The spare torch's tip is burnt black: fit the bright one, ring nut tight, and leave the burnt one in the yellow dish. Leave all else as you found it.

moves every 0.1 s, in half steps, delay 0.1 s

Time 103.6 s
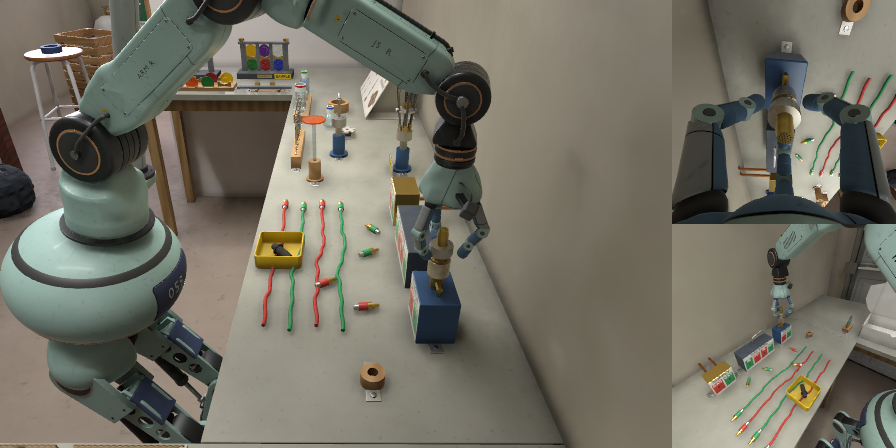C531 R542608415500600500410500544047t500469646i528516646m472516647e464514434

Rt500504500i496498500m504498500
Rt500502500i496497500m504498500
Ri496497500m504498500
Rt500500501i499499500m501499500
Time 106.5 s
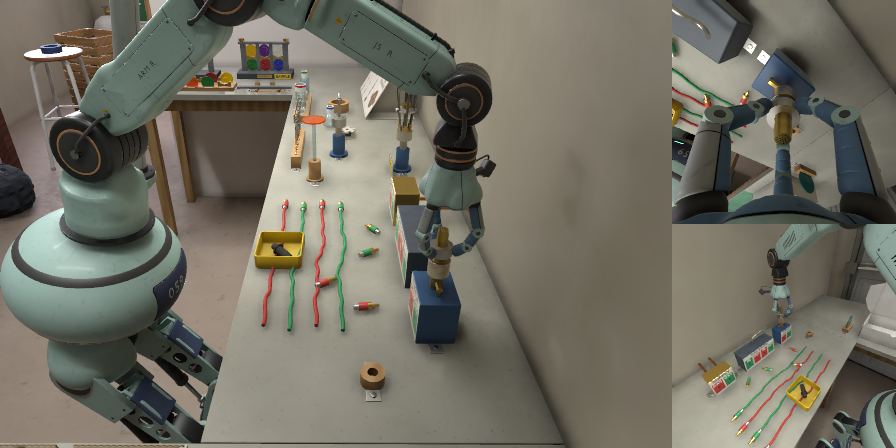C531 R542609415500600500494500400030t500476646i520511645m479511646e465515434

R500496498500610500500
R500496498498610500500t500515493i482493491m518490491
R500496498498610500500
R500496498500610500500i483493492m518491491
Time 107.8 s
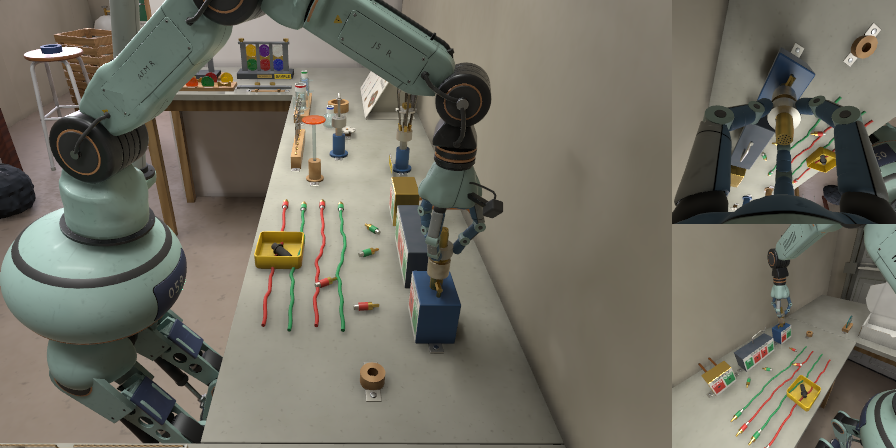C531 R542609415500600500400500503032t500477646i520512646m478512646e464515434

R500500500500490500500t500499500i501500500m499500500
R500500500500480500500t500497500i502501500m498501500
R500500500500464500500t500496500i504502500m496503500
R500500500500434500500t500492500i507504500m494505500
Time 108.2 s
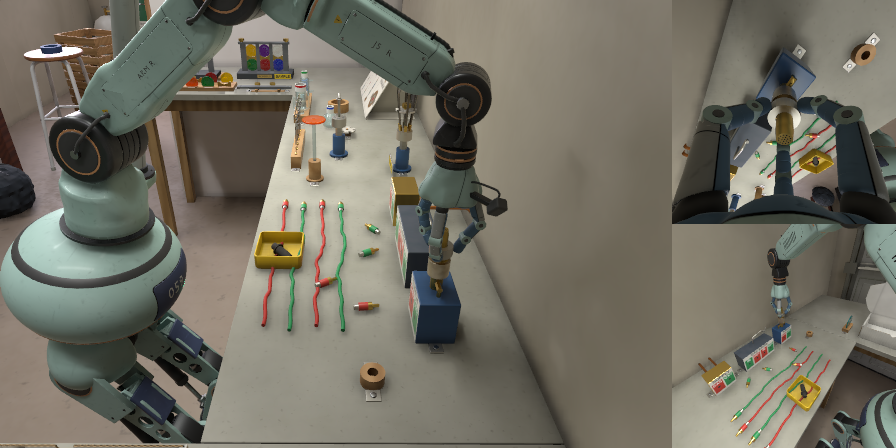C531 R542609415500600500401500487038t500474646i523513646m475513646e464515434

R500500500500408500500m496503500
R500500500500396500500
R500500500500392500500
R500502500500394500500
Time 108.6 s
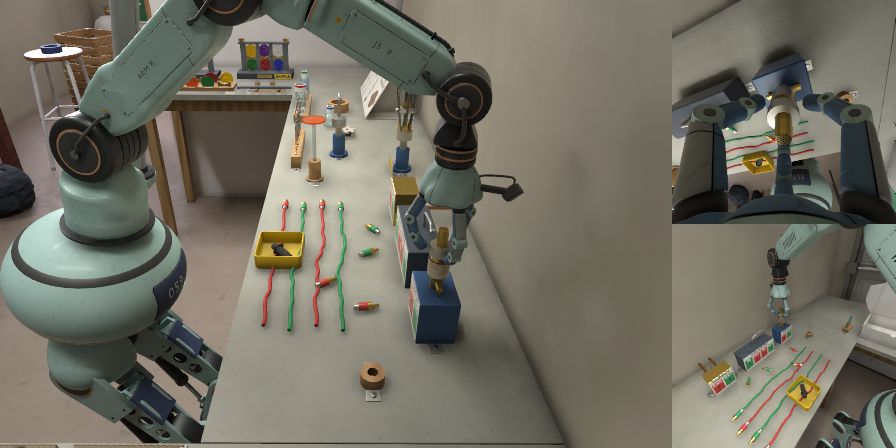C531 R542609415500600500437500422050t500467646i529517646m471516647e465515434

R500502500500394500500
R500500500500394500500
R500500500500394500500
R500500500500392500500
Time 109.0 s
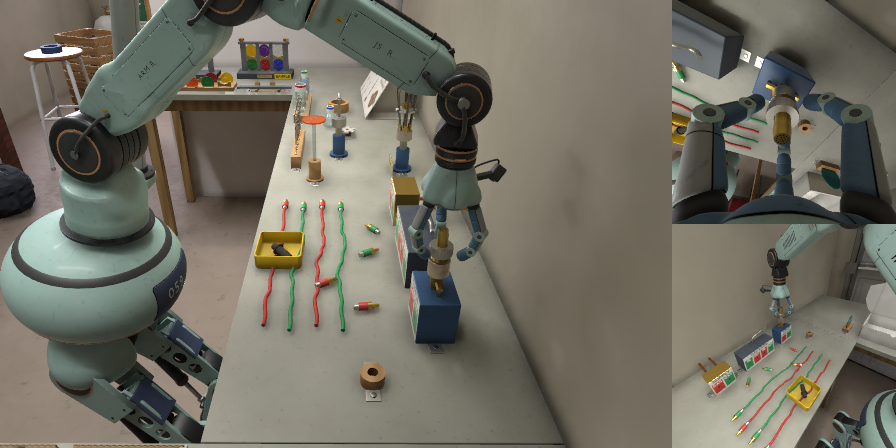C531 R542609415500600500512500401050t500467646i529517646m471516647e465515434

R500500500500394500500
R500500500500394500500
R500500500500394500500
R500500500500394500500
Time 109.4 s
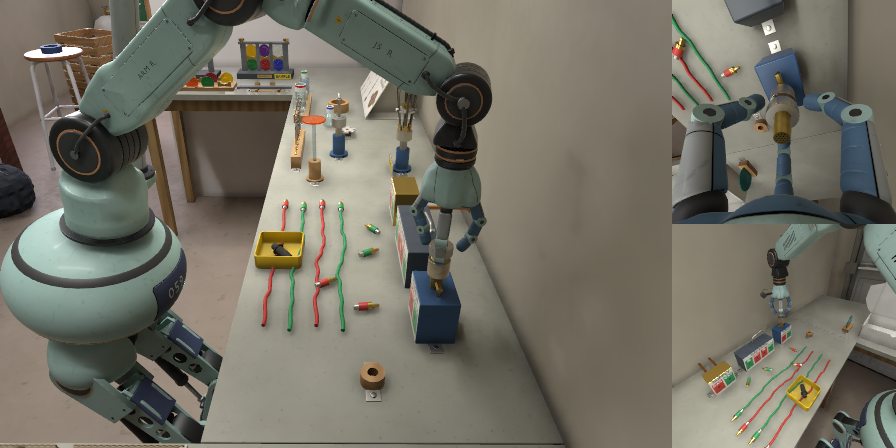C531 R542609415500600500580500440050t500467646i529517646m471516647e465515434

R500500500500392500500
R500500500500392500500
R500498500500394500500
R500498500500394500500
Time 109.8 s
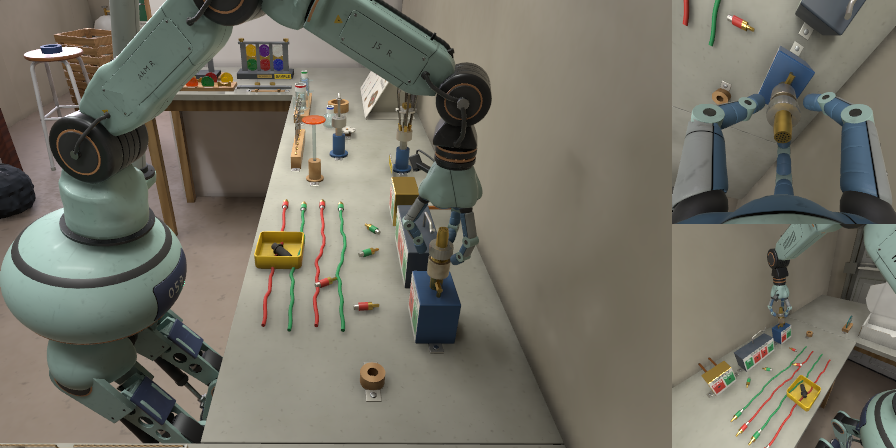C531 R542609415500600500598500518050t500467646i529517646m471516647e464515434

R500500500500394500500
R500500500500394500500
R500500500500392500500
R500500500500394500500
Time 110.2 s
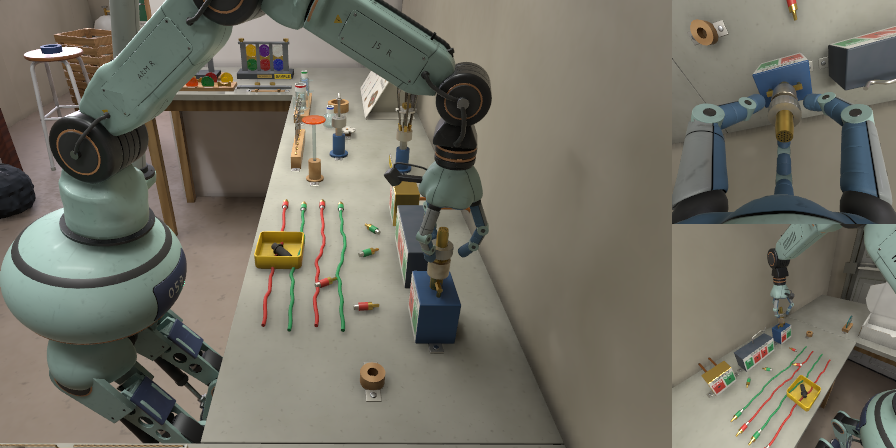C531 R542609415500600500555500584050t500467646i529517646m471516647e464515434

R500500500500394500500
R500500500500394500500
R500500500500392500500
R500500500500394500500
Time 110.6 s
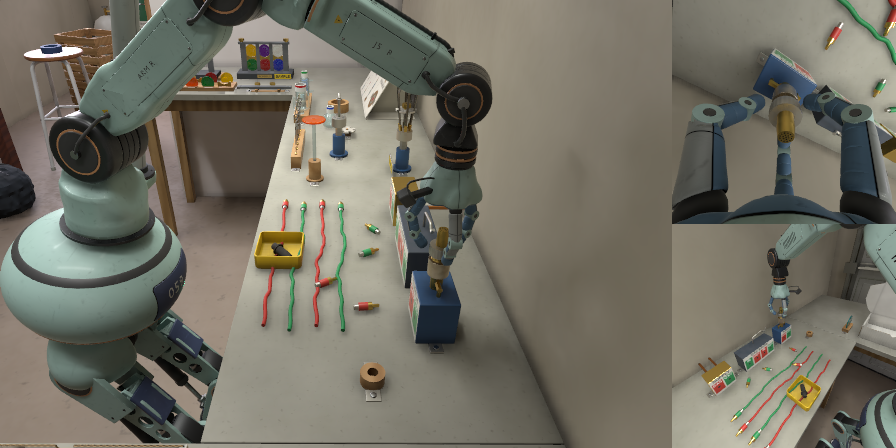C531 R542609415500600500476500597050t500467646i529517646m471516647e465515434

R500500500500396498500
R500500500500394498500
R500500500500402500500
R500500500500438500500
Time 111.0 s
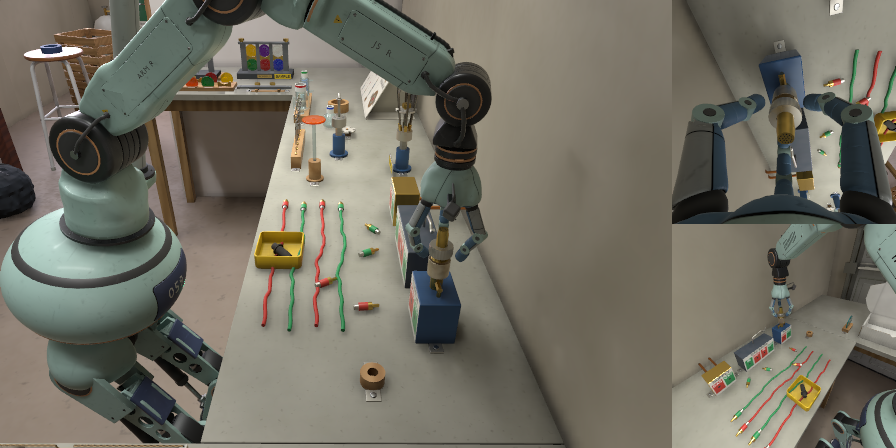C531 R542609415500600500415500552050t500467646i529517646m471516647e465515434

hold
hold
hold
Rt500509500i492495500m504498500
hold
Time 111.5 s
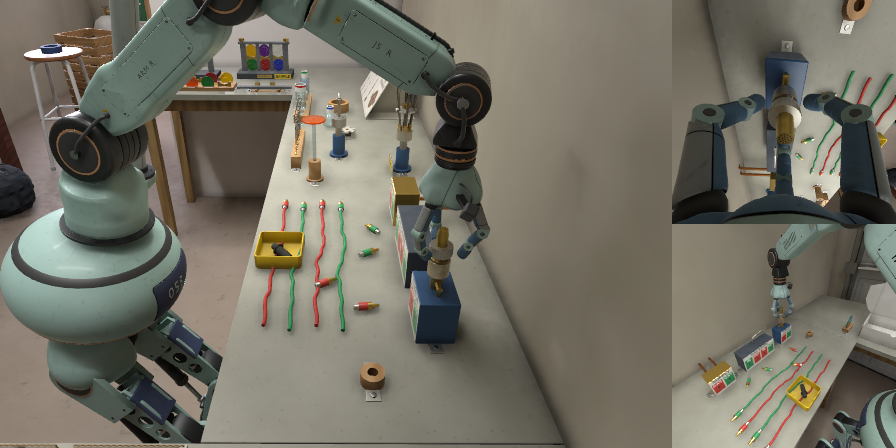C531 R542609415500600500410500544049t500467646i529517646m471516647e464515434

Rt500504500i497498500m504498500
Rt500502500i497498500m504498500
Ri501500500m504498500
Rt500503500i496498499m504498499
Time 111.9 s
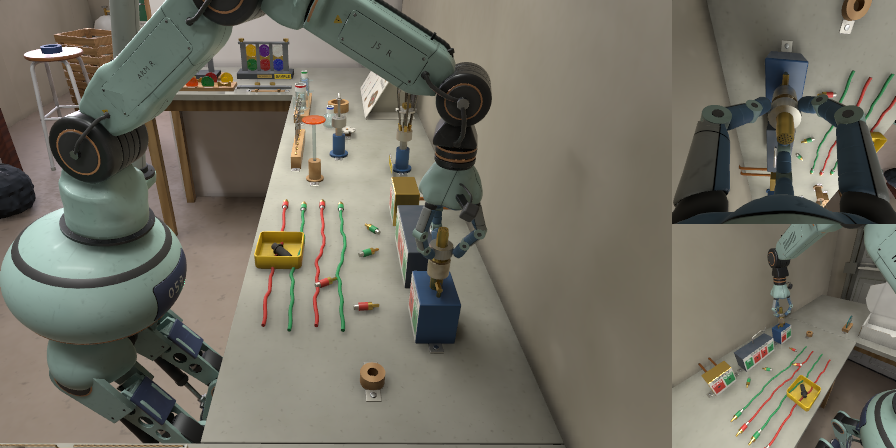C531 R542609415500600500410500544036t500475646i523513646m476514647e464515434

Rt500512495i484491493m515491493
Rt500515493i479488489m520488489
R500500500500524500500t500513494i482490491m517490491
R500500500500568500500t500511495i484490492m516491492
R500498500500598500500m516490492
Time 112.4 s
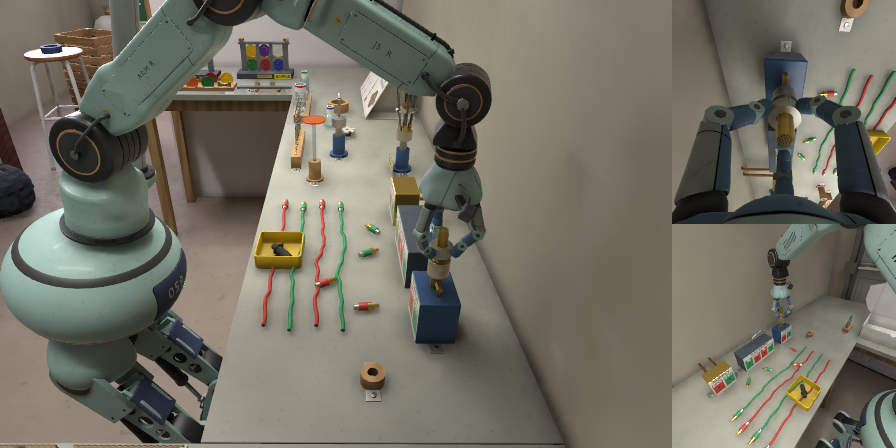C531 R542609415500600500418500557031t500478645i521512646m479513646e464515434

R500498500500610500500t500512494i482490491m517489491
R502498500500612500500t500515493i479490489m519488489
R502498500500610500500t500517492i477488487m521486488
R502498500500610500500i475488486m522485487
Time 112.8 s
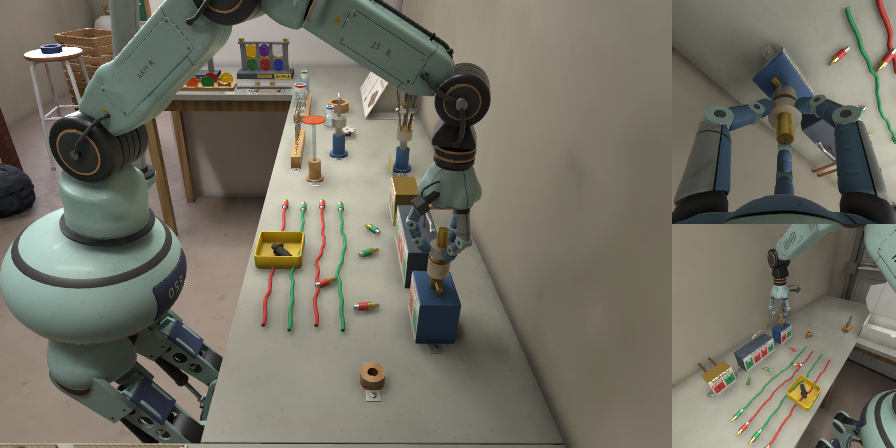C531 R542609415500600500486500599031t500478645i521511646m480513645e464515434

R502498500500610500500t500518492
R502498500500610500500
R502498500500610500500m521486488
R502498500500610500500
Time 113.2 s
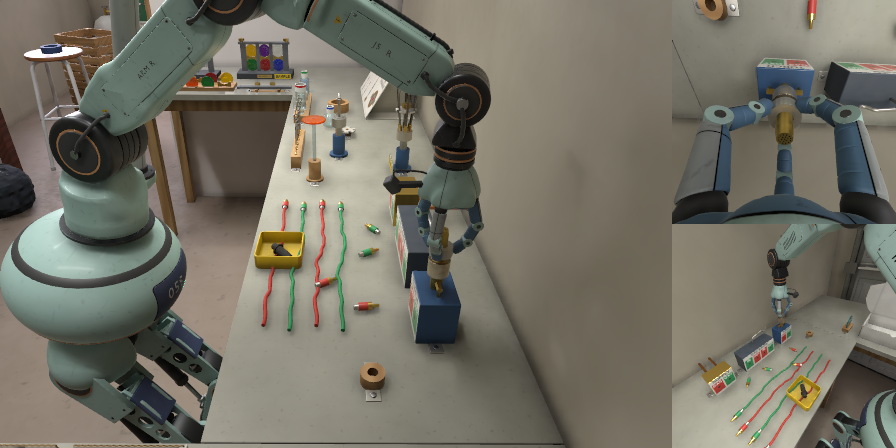C531 R542609415500600500564500576030t500478645i521511645m480513645e465515434

R504498498500610498500t500517492i476489487m520486489
R504498498500612498500
R502498498500610500500t500517492i476490487m518487489
R502498498500610500500
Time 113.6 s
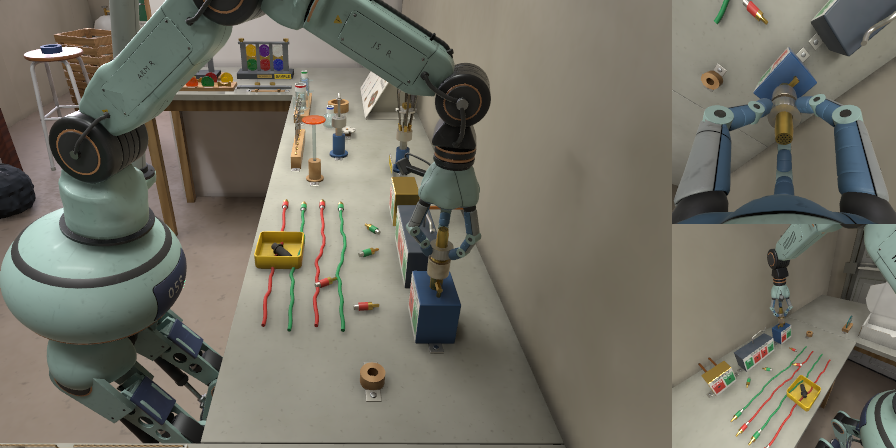C531 R542609415500600500600500504031t500477645i521511645m480512645e465515434

R504498498500612500500i477491488
R502498498500610498500
R502498496498610498500
R502498496500612500500
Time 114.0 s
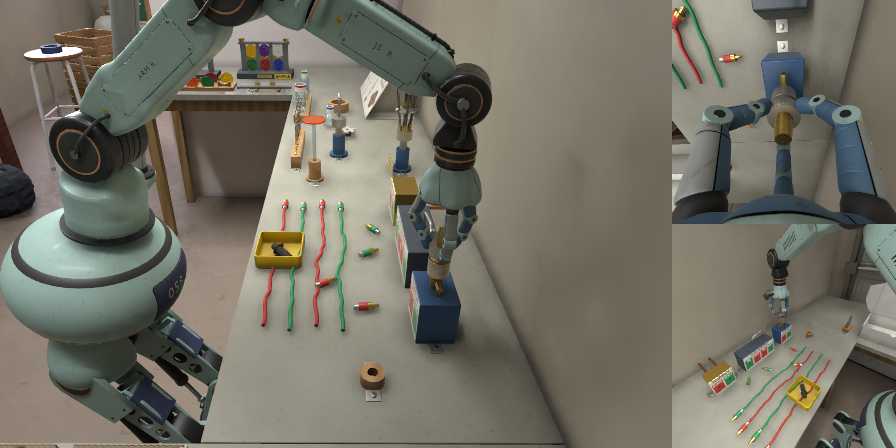C531 R542609415500600500570500428031t500477646i521511645m479511645e465515434

R502496496500608500500t500518492i477490488m520487489
R502496496500610500500
R500498498500610500500
R500498498498612500500
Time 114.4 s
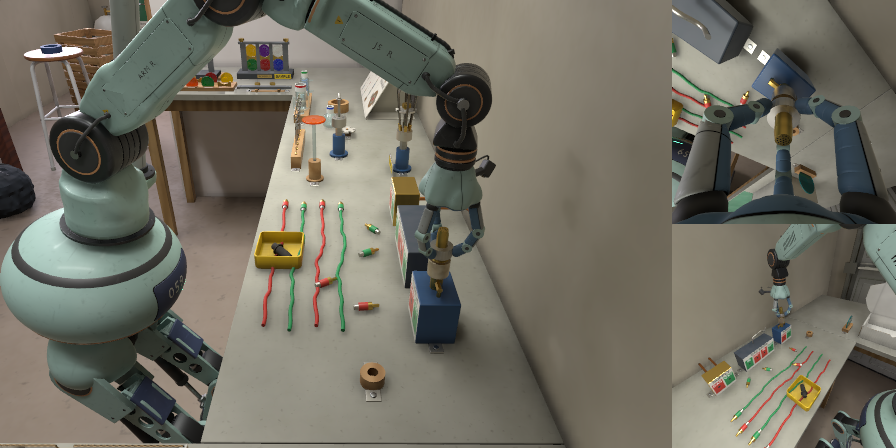C531 R542609415500600501494501400031t500477646i520511645m478511646e465515434

R500496498498612500500
R500496498500610500500t500517492i479490489m520488489
R500498498500610500500i480490489m520489489
R500496498500612500500i480490490
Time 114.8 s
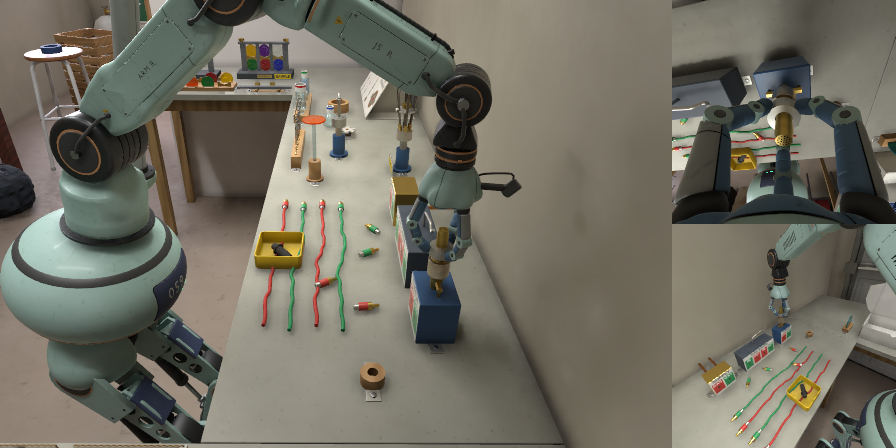C531 R542609415500600500422500438031t500477646i520511645m478511646e465515434

R500496498500610500500t500516493
R500496500500584500500m520488489
R500496500500538500500
R500496500500510500500
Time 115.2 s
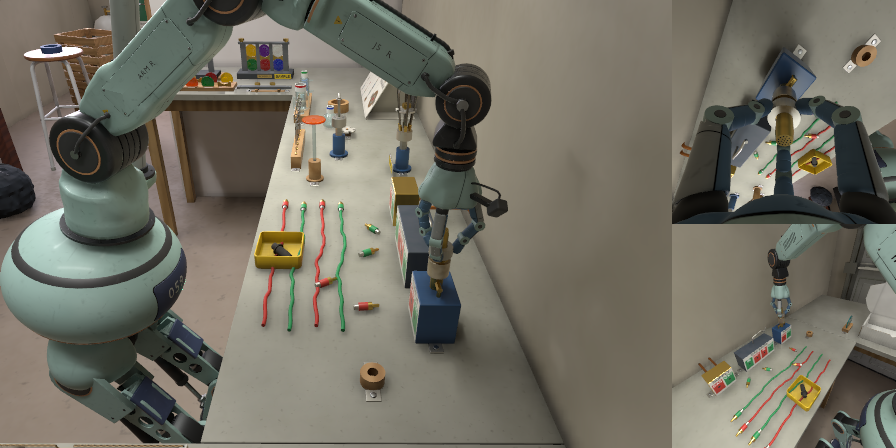C531 R542609415500600500400500502031t500478645i520512646m478512646e464515434

Rt500515493i481490490m519488490
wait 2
Rt500514493m518489490
R500494500
hold
Ri481489490m519488490
hold
Rt500515493i480489489m520488489
Rt500512495i484491492m515490492
R500494500500496500500t500504499i494497498m505497498
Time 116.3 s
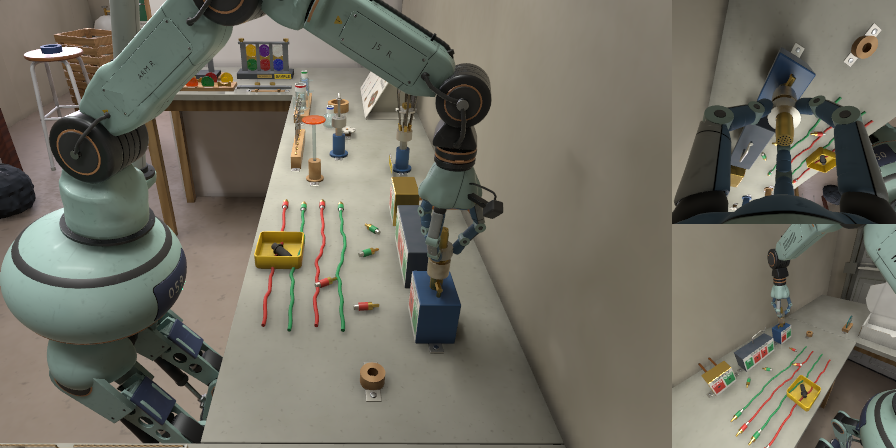C531 R542609415500600500400500503031t500478645i520512646m478512646e464515434

R500496500500492500500t500499500i501500500m499500500
R500498500500480500500t500497500i503501500m498502500
R500498500500464500500t500495500i504502500m496502500
R498500500500436500500t500492500i507503500m495504500
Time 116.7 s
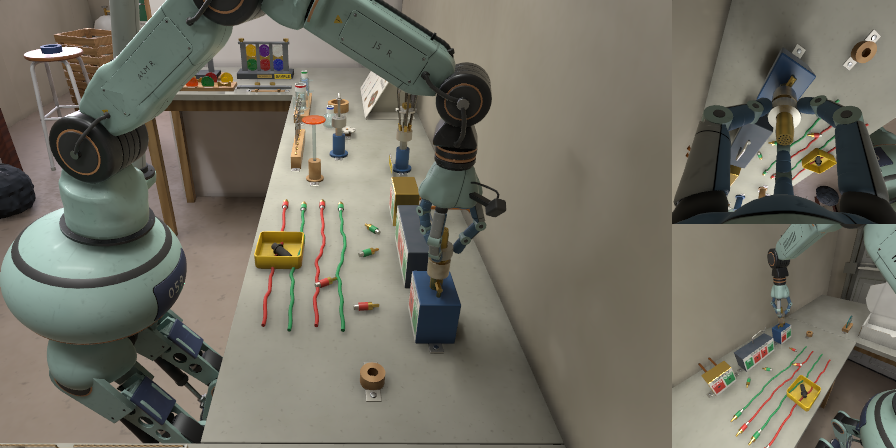C531 R542609415500600500400500491037t500475646i523513646m475513646e464515434

R498502500500408500500i505503500
R500500500500396500500m498502500
R500500500500394500500t500499501
R500502500500394500500t500499501
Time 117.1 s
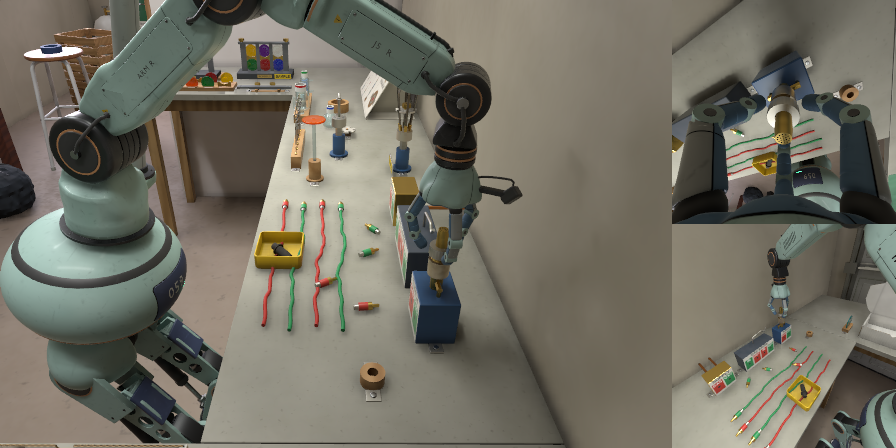C531 R542609415500600500428500430049t500468646i528516646m471517647e464515434

R500502500500392500500
R500500500500394500500
R500500500500394500500
R500500500500392500500
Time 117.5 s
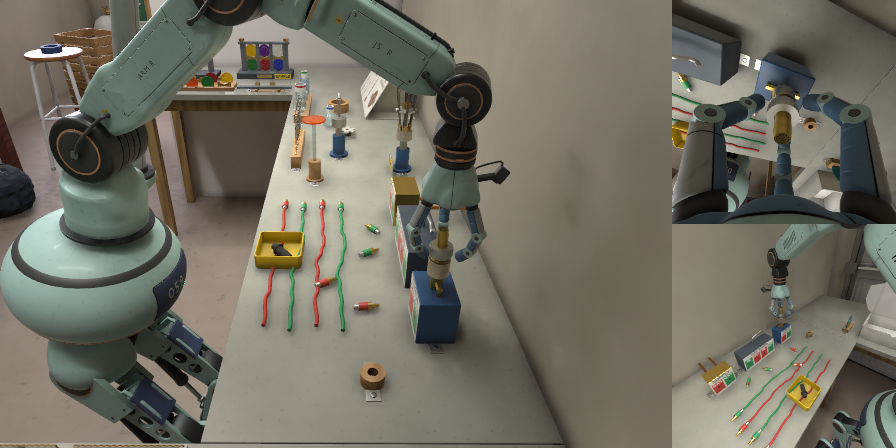C531 R542609415500600500502500400049t500467647i528516646m471517647e465515434

R500500500500394500500
R500500500500394500500
R500500500500392500500
R500500500500392500500
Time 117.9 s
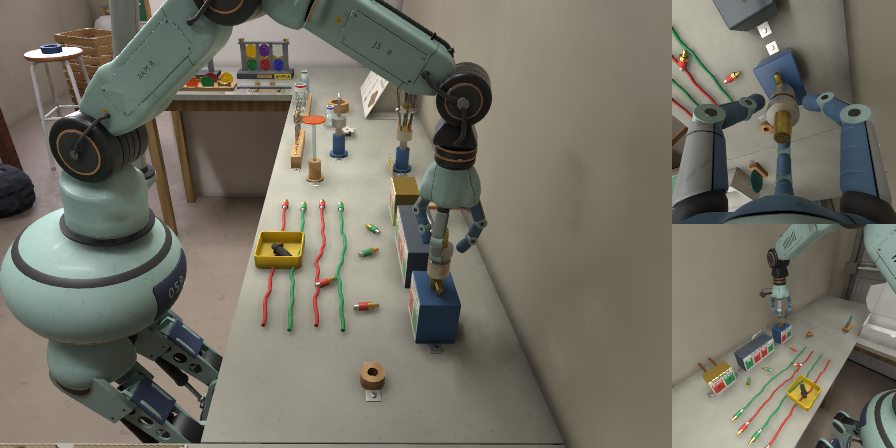C531 R542609415500600500574500432049t500467647i528516646m471517647e465515434

R500500500500392500500
R500500500500394500500
R500498500500396500500
R500498500500394500500
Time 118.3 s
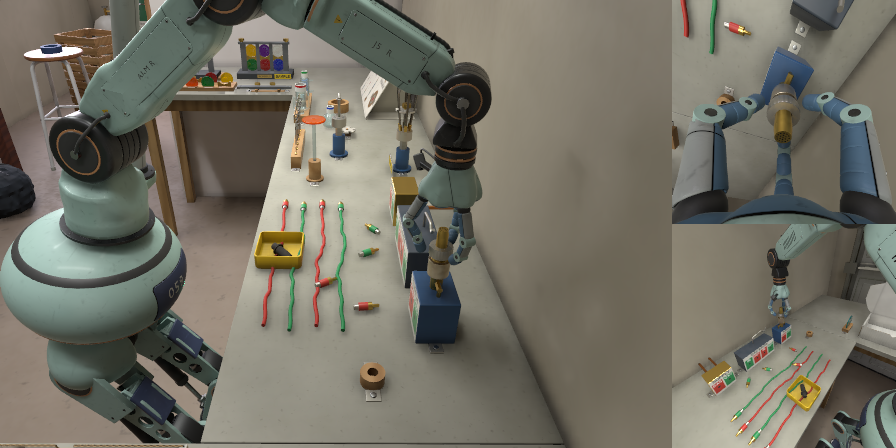C531 R542609415500600500600500507049t500467647i528516646m471517647e464515434

R500500500500392500500
R500500500500394500500
R500500500500392500500
R500500500500392500500
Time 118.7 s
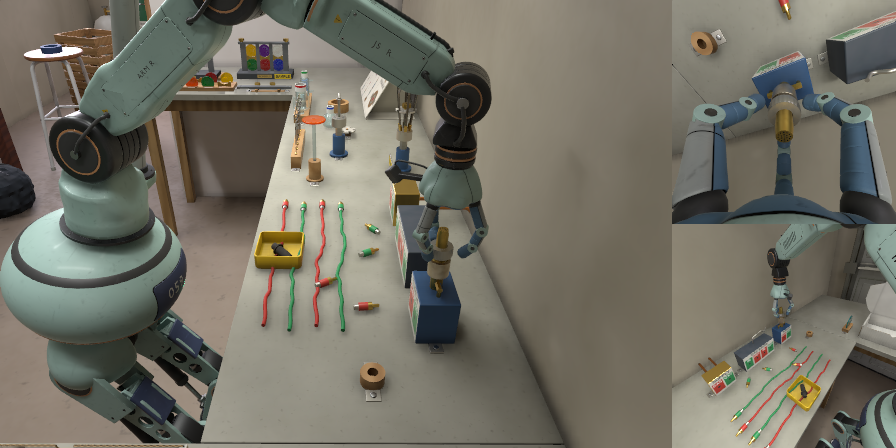C531 R542609415500600500563500577049t500467647i528516646m471517647e464515434

R500500500500394500500
R500500500500394500500
R500500500500394500500
R500500500500394500500
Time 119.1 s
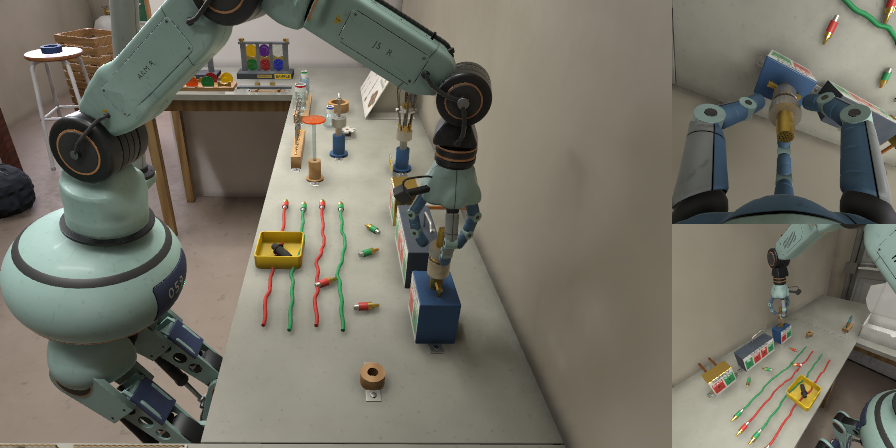C531 R542609415500600500487500599049t500467647i528516646m471517647e465515434

R500500500500394498500
R500500500500392498500
R500500500500402500500
R500500500500438500500
